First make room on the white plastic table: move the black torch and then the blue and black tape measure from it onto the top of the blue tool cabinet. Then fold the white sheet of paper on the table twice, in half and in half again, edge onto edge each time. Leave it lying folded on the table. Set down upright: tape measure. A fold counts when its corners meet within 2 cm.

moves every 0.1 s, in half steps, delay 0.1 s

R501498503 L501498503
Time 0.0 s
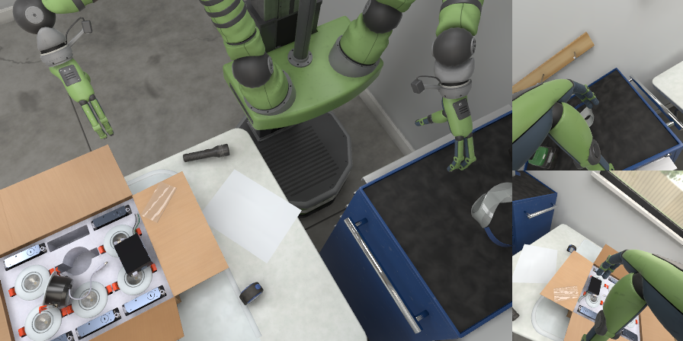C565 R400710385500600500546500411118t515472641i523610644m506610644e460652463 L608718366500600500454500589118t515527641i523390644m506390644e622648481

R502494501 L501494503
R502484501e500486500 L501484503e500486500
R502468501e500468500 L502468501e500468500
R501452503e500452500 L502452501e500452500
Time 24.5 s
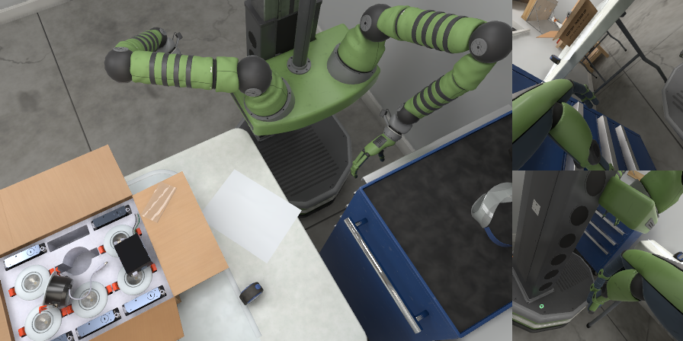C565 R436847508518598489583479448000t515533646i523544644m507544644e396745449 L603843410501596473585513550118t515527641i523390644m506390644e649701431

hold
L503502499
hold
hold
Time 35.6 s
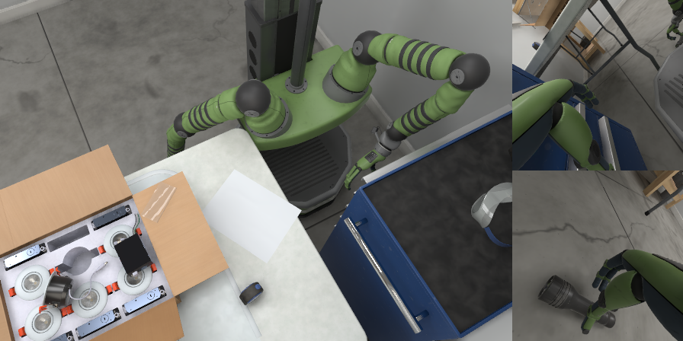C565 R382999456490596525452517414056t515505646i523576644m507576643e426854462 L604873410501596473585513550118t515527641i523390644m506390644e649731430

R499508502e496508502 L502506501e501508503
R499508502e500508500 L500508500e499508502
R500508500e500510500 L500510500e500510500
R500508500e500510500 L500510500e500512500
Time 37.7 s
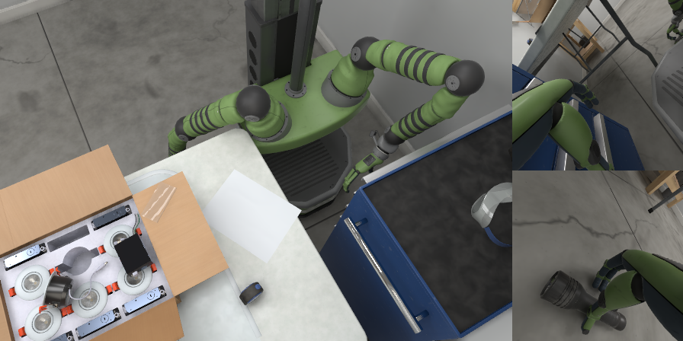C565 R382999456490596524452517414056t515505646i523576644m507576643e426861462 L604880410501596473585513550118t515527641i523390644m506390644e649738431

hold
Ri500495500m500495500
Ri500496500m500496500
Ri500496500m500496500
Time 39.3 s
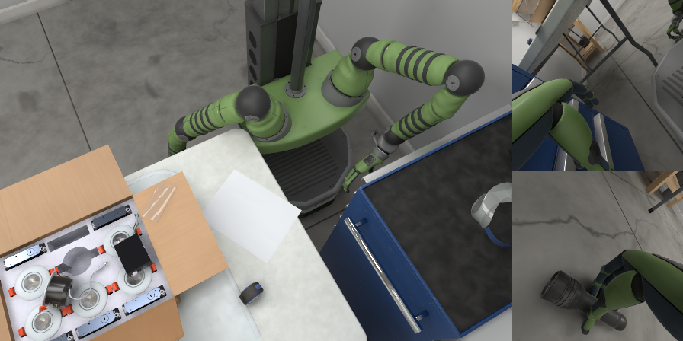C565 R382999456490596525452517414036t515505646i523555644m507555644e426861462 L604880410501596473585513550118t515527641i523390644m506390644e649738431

Ri500495500
Ri500498500
Rt500510502i499495498m500496499
Rt501521503i498490495m500492498
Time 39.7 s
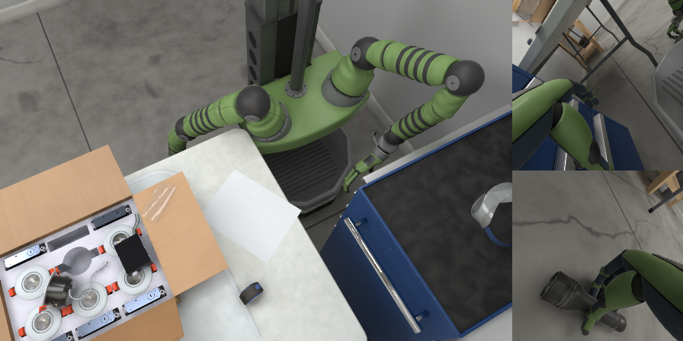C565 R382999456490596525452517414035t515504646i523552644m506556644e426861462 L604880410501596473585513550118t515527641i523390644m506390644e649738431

Rt501529502i497485492m500491496
Rm500491496
Rt502526501i497484492m500490495
hold
hold
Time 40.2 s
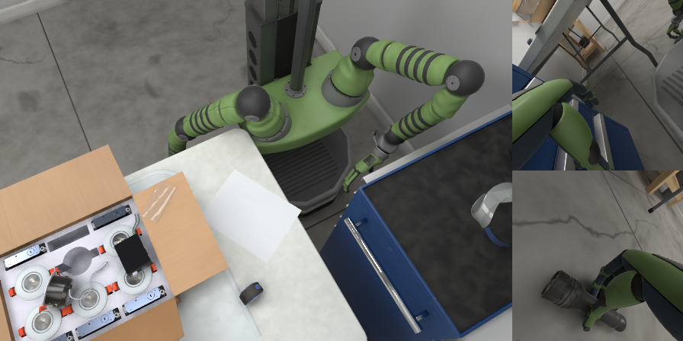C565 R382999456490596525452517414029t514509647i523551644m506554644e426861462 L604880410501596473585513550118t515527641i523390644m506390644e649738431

R501498498 L500498500
R503492499e500494500 L500492500e500494500
R500484500e500484500 L500484500e500484500
R500472500e500474500 L502474501e501474498
R500462500e500464500 L502466501e501466498
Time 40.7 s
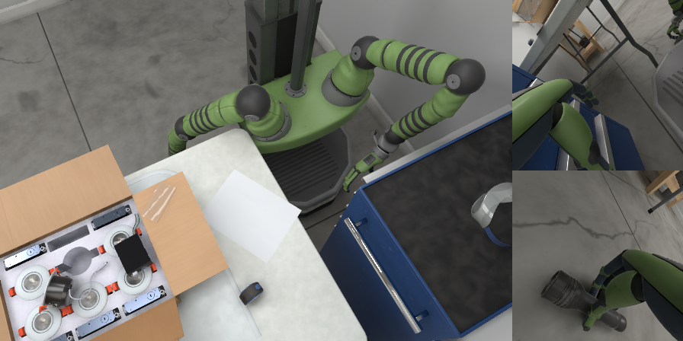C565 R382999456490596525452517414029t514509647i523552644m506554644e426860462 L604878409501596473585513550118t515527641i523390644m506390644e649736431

R500452500e497452501 L502456501e501456498
R500444500e493444503 L500448500e499448502
R500438500e486434508 L502440501e499440506
R500438500e489436507 L502442501e500442507
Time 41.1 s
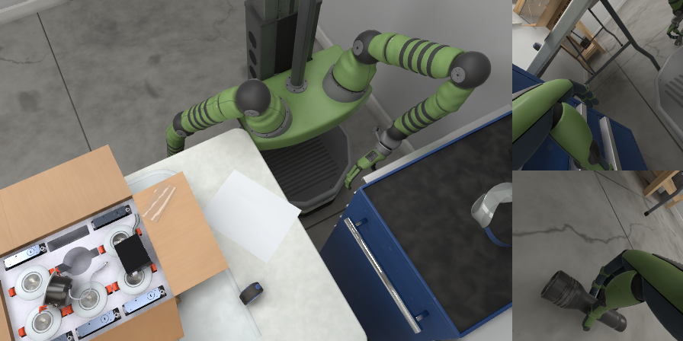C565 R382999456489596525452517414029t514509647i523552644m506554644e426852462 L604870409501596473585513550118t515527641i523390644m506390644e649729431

R500442500t503525501e492440505 L502444501e500444504
R500446500e497446501 L500450500e500450500
R500448500e497448501 L500450500e500450500
R500450500e501452498 L501454503e501454498
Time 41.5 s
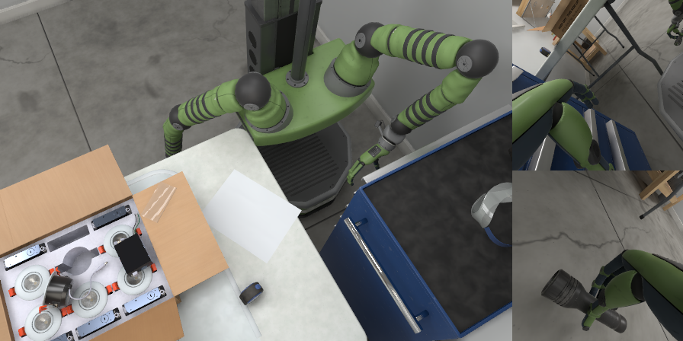C565 R382989456489596525452517414029t516509647i523552644m506554644e424841463 L604860409501596473585513550118t515527641i523390644m506390644e649718432

R500450500e501452498 L502452501e501452498
R500448500e500450500 L502450501e500450500
R500448500e500450500 L500450500e500450500
R500446500e497448501 L500448500e500450500
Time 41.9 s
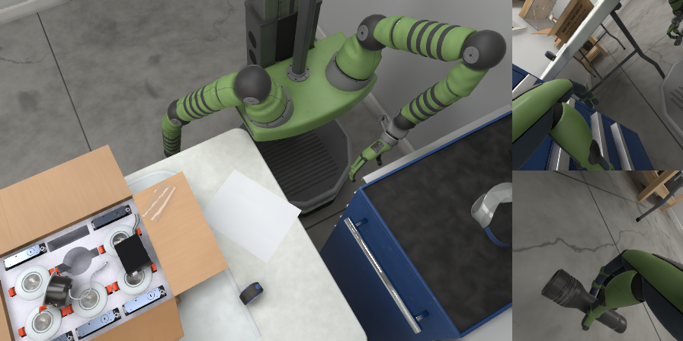C565 R382980456489596525452517414029t516509647i523552644m506554644e424832463 L604851409501596473585513550118t515527641i523390644m506390644e649710432

R500448500e500450500 L501450503e501452498
R500446500e497446501 L502448501e500448500
R500448500e500450500 L502450501e500452500
R500446500e497446501 L502448501e500448500
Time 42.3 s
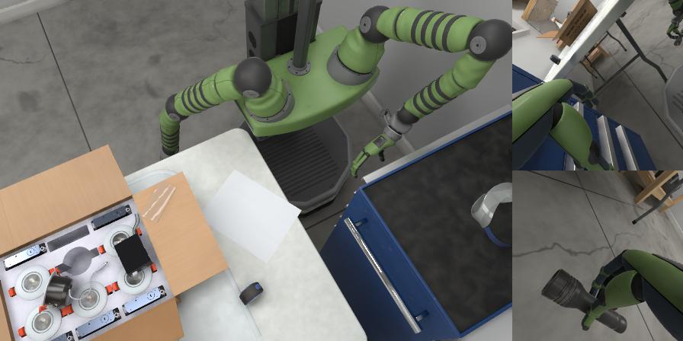C565 R382971456490596525452517414029t516509647i523552644m506554644e424823463 L604842410501596473585513550118t515527641i523390644m506390644e649700432

R500448500e500450500 L502450501e501452498
R500446500e497448501 L502450501e500450500
R500450500t500524501i497483492e500450500 L500452500e501452498
R500448500e497448501 L500450500e500450500
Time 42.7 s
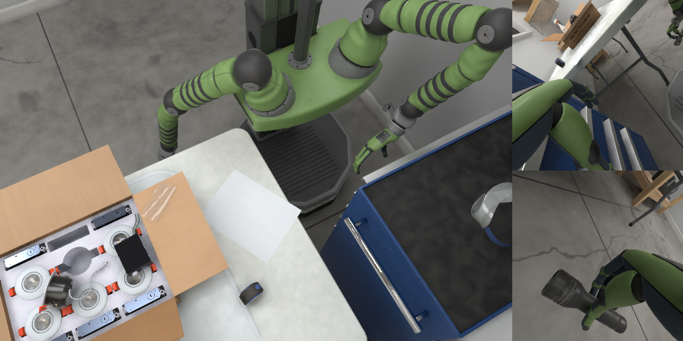C565 R382962456490596525452517414029t516509647i523552644m506554644e424814463 L604833410501596473585513550118t515527641i523390644m506390644e649691432

R502452501e500452500 L502452501e500452500
R500450500e497450501 L502452501e500452500
R502452501e500454500 L502454501e501456498
R500448500e497450501 L502452501e500452500
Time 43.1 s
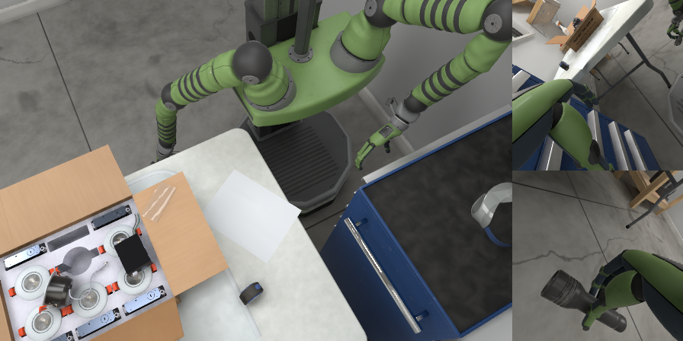C565 R382954456489596525452517414029t515509647i524552644m506554644e424805463 L604825409501596473585513550118t515527641i523390644m506390644e649683432

R500450500e500450500 L502452501e501452498
R500450500e498450499 L502452501e500452500
R500450500e500452500 L499452502e500452500
R500450500e500450500 L502452501e500452500
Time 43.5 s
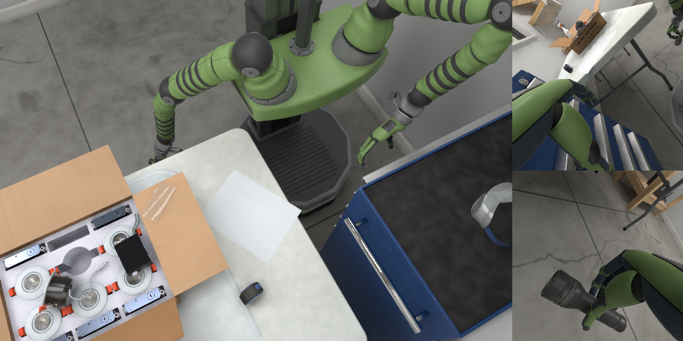C565 R382945456490596525452517414029t515509647i524552644m506554644e424797463 L604815409501596473585513550118t515527641i523390644m506390644e649674432

R500450500e500450500 L502452501e500452500
R502452501e500452500 L502454501e501454498
R502454501e504458498 L502458501e500458496
R500462500e514468492 L502464501e502466489
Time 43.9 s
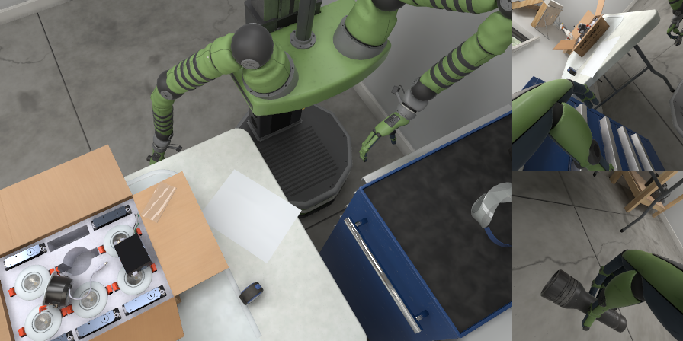C565 R382936456490596525452517414029t515509647i524552644m506554644e424788463 L604807409501596473585513550118t515527641i523390644m506390644e649665432

R500472500e512478491 L502474501e501474491
R501482498e509488494 L502484501e500484496
hold
Rt502524501
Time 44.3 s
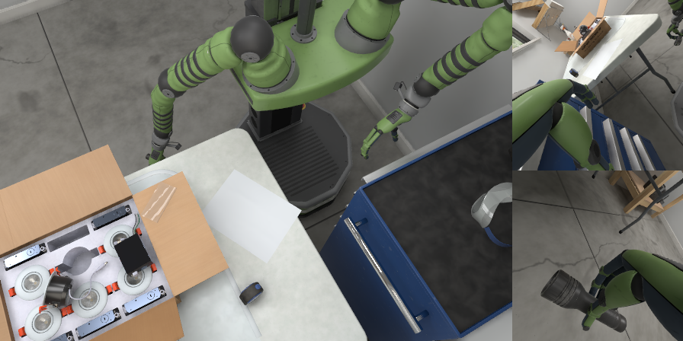C565 R382932456490596524452517414029t515509647i524552644m506554644e426784462 L604803409501596473585513550118t515527641i523390644m506390644e649660431

hold
hold
E505500
L499498502 E521502
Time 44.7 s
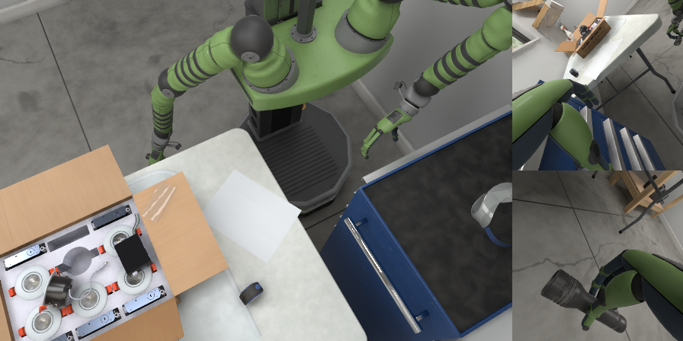C565 R382932456490596525452517414029t516509647i524552644m506554644e426783462 L604802409501596473585513550118t515527641i523390644m506390644e649660431

E548503
E581506
E612507
E637509
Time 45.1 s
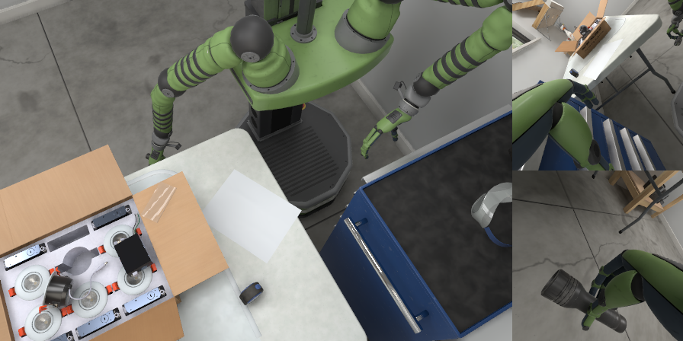C565 R382932456489596525452517414029t516509647i524552644m506554644e426783462 L603802410501596473585513550118t515527641i523390644m506390644e649660431

E654510
E661511
E658510
E644509
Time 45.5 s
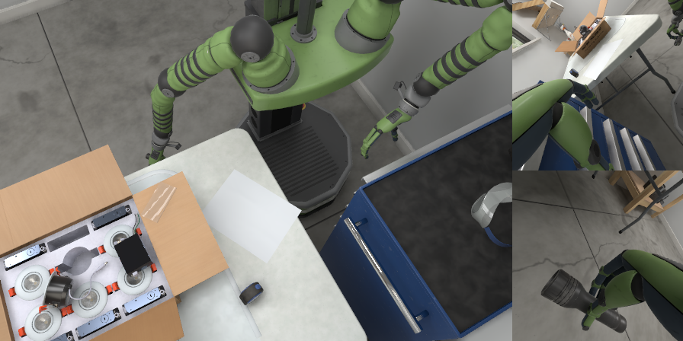C565 R382932456489596525452517414029t516509647i524552644m506554644e426783462 L603802410501596473585513550118t515527641i523390644m506390644e649660431

E622508
E591506
E556504
hold
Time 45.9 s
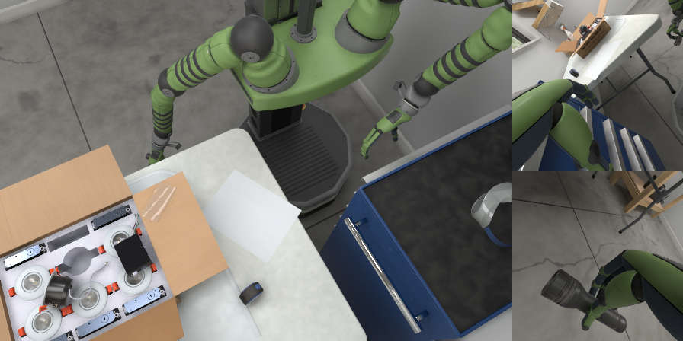C565 R382932456489596525452517414029t516509647i524552644m506554644e426783462 L603802410501596473585513550118t515527641i523390644m506390644e649660431

hold
hold
hold
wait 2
R501472498e466464504
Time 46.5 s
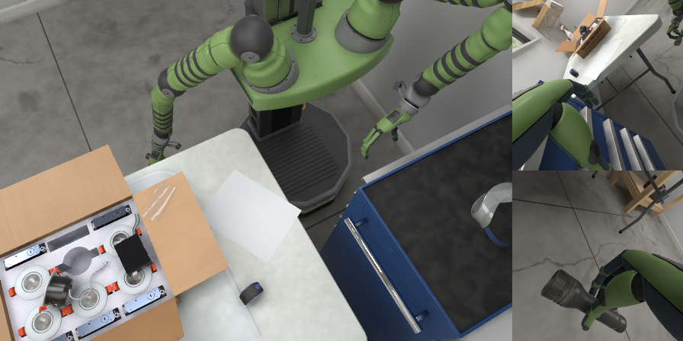C565 R382932456489596525452517414029t516509647i524552644m506554644e426783462 L603802410501596473585513550118t515527641i523390644m506390644e649660431

R500442496500498500500e434428497
R498404495e403386478
R500384494501496498500e399370451
R502370496501496498500e407366426
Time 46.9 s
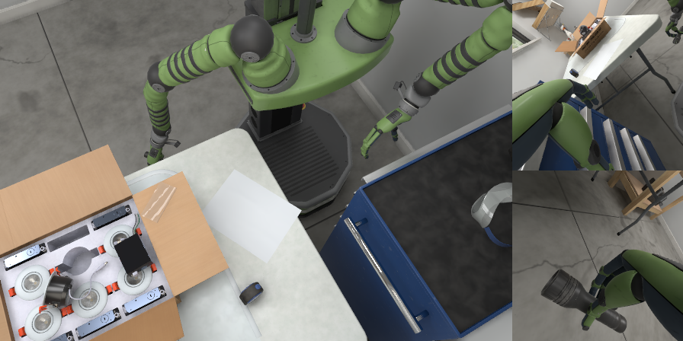C565 R382923455489596524453516413029t516509647i524552644m506554644e417773461 L603802410501596473585513550118t515527641i523390644m506390644e649660431

R502364494501496498500e425372407
R500362494e442374410
R499362493501498498500e454374438
R499364493501496498500
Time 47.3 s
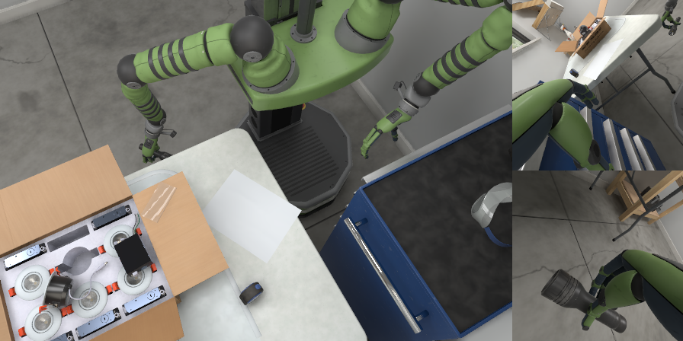C565 R382903454489596524455517412029t516510647i524552644m506554644e402749446 L603802410501596473585513550118t515527641i523390644m506390644e649660431

R499364493t501523502i496484493m499490496
R501366492500496500500
R501366492500496500500
R501366492
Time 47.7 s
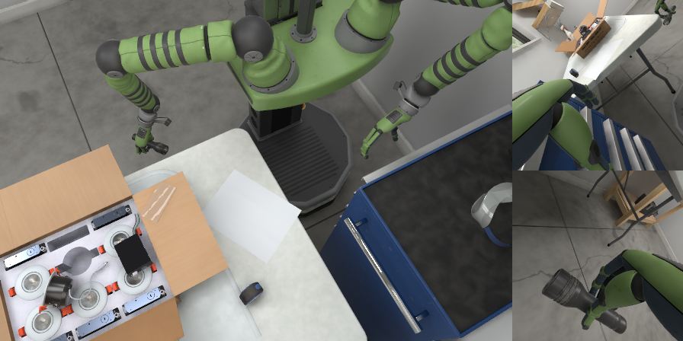C565 R382875452488596524457517412028t516511647i523553645m506554645e396725440 L603802410501596473585513550118t515527641i523390644m506390644e649660431

R499366493501496498500e505376461
R500366494499496497500e512378464
R499366491t499521501i497482492
R500364494500496500500
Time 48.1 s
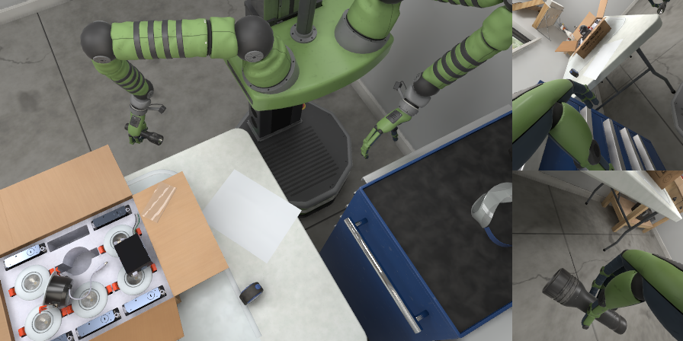C565 R382854451488596524459517411028t516511648i523553645m506554645e397702434 L603802410501596473585513550118t515527641i523390644m506390644e649660431

R500364494500496500500
R500366494500496500500
R500366494501496498500
R500366494501496498500
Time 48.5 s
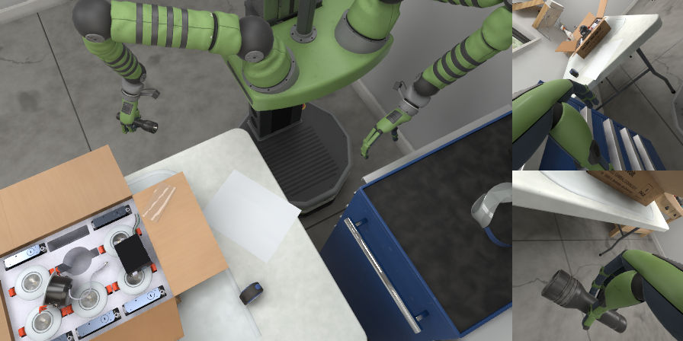C565 R382827449487596523461517409028t515510648i523552645m506554645e403679432 L603802409501596473585513550118t515527641i523390644m506390644e649660431

R500364494501496498500
R500364494
R500366494500496500500e581392487
R502366490500496500500e590398487
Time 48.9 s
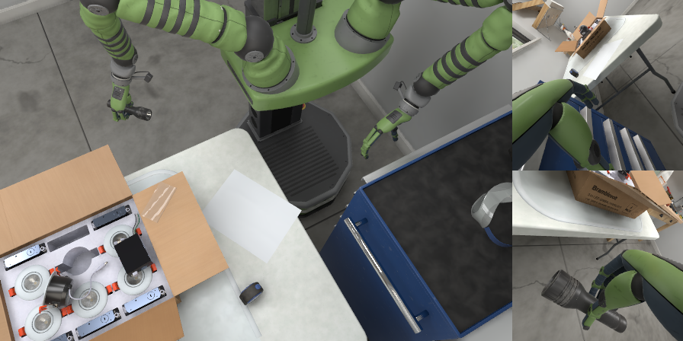C565 R382802448487596524463517409028t515510648i523552645m506554645e415656431 L603802409501596473585513550118t515527641i523390644m506390644e649660431

R506368481498494499500
R512370470498494499500
R521376459500492500500
R528386440500490500500
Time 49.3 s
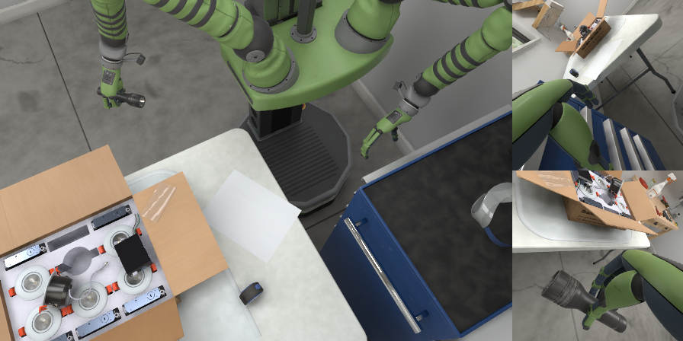C565 R382782445486596523466517407028t515510648i523552645m506554645e432638429 L603802409501596473585513550118t515527641i523390644m506390644e649660431

R536398426501488498500
R544416412501486498500
R551432402501486498500
R556450393498486499500
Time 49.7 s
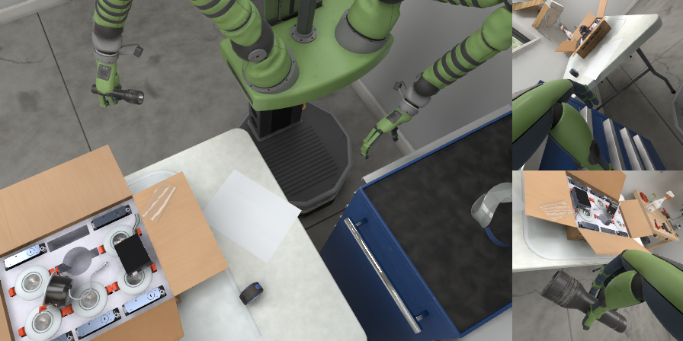C565 R388760432484596522473517405028t515510648i523552645m506554645e453624430 L603802409501596473585513550118t515527641i523390644m506390644e649660431

R560462388498486499500
R559474390498486499500
R557482396500486500500
R545488417498488499500
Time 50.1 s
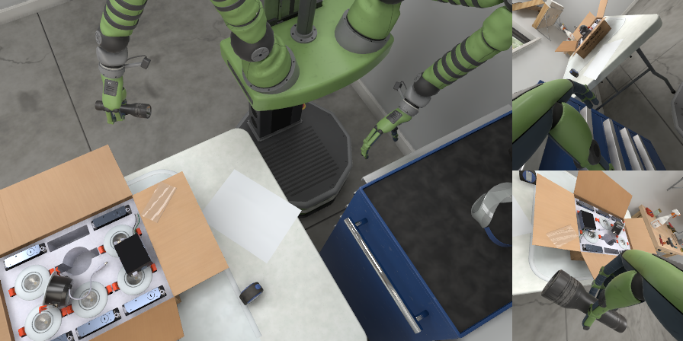C565 R399753411483596521482517403028t515510648i523552645m506554645e466619432 L603802409501596473585513550118t515527641i523390644m506390644e649660431

R533492440498490499500
R519494469
hold
Rt502521500i497484492
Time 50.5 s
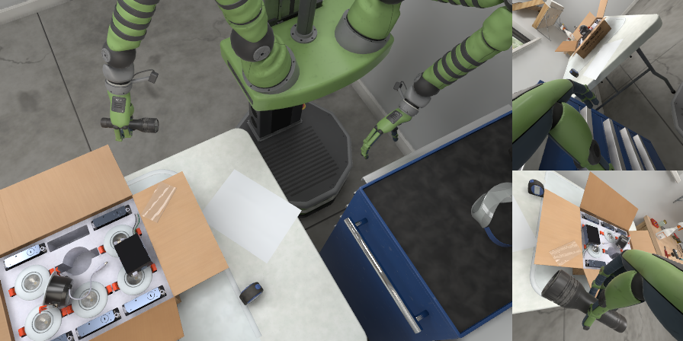C565 R405751399481596519487517402028t515511648i523552645m506554645e469618433 L604802409501596473585513550118t515527641i523390644m506390644e649660431

hold
hold
hold
hold
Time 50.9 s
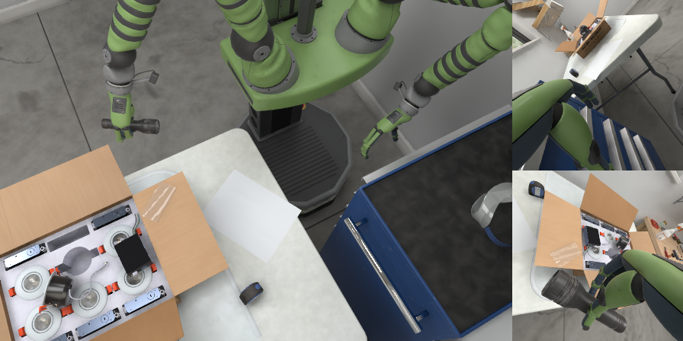C565 R406751398482596519488517402029t515510647i524552645m506554645e469617433 L604802409501596473585513550118t515527641i523390644m506390644e649660431

R498498504
hold
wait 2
R506498479497500501500
R511500453494498500500
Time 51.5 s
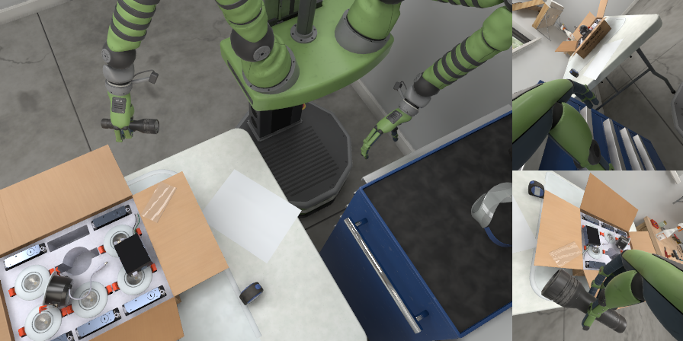C565 R405751398482596519488517402029t516510646i524552645m506554645e469618433 L603802409501596473585513550118t515527641i523390644m506390644e649660431

R517500416489496500500
R518500397486494498500
R524500382483494500500
R523500380483494500500
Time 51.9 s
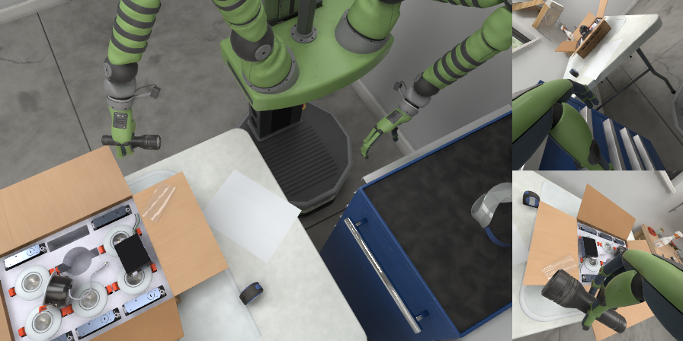C565 R408752382481598512491510401029t516510646i524552645m506554645e467618432 L604802409501596473585513550118t515527641i523390644m506390644e649660431

R525502379481494499500
R524500378480494501500
R525502379480494501500
R528500378482492501500
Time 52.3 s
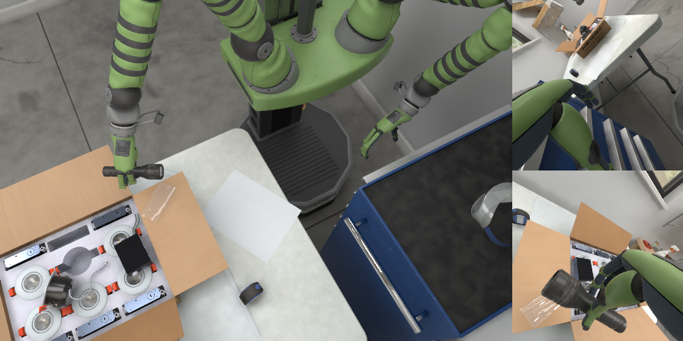C565 R412753359481598500494499400029t516510646i524552645m506554645e461621426 L603802409501596473585513550118t515527641i523390644m506390644e649660431

R535500381483492500500
R543498384481490499500
R555498391482490497500 L501498503
R567500398484488498500e479522461
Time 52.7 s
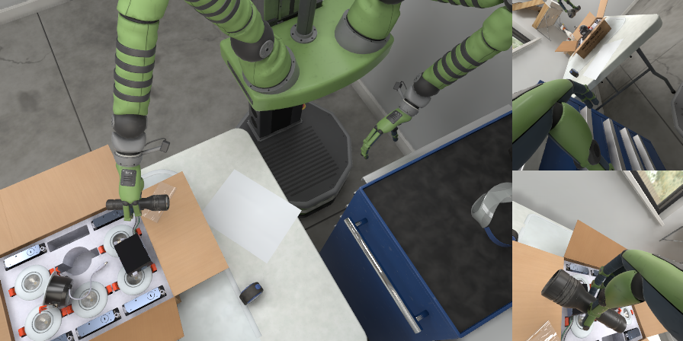C565 R419753336482598489499489401029t516510646i524552645m506554645e456626419 L603802409501596473585513550118t515527641i523390644m506390644e649660431

R582498408486488498500e486520464
R593498419486486498500
R606496431487484499500
R614496443490484498500
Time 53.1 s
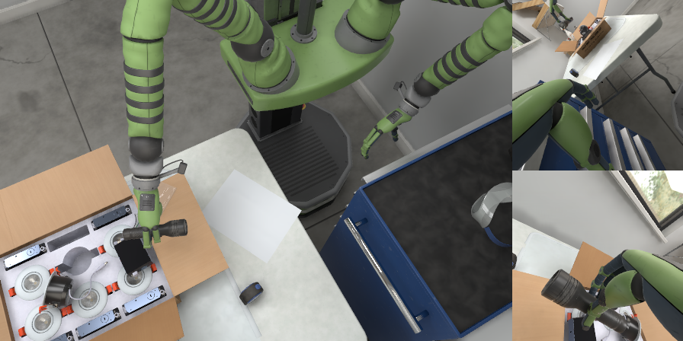C565 R434754318484597479507480402029t516510646i524552645m506554645e453629412 L604802409501596473585513550118t515527641i523390644m506390644e649660431

R621496456492484499500
R624496466493482497500
R627496474493482497500
R627494478494482498500
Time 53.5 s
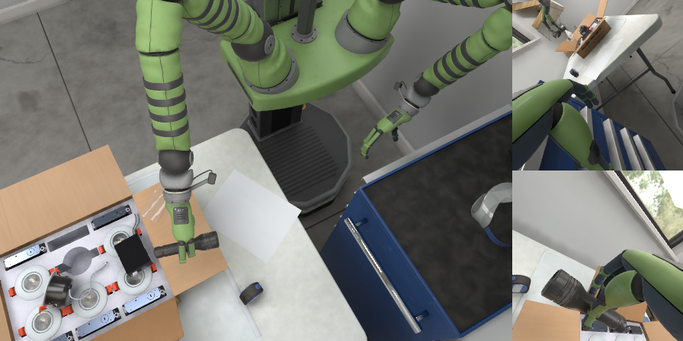C565 R456754309488596473517475405029t516510646i524552645m506554645e455630406 L604802409501596473585513550118t515527641i523390644m506390644e649660431

R629494481494482498500
R629494481494482498500
R629496481494482498500
R629494481494482498500
